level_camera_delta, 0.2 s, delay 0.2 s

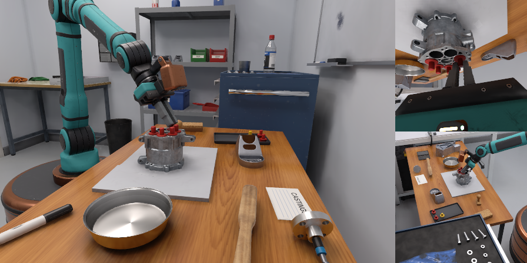R -75 158 677, 51 80 -32, 53 0 85, 11. Camera 287, 0 27 96, 100 -1 0

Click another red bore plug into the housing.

R500511501501500502489
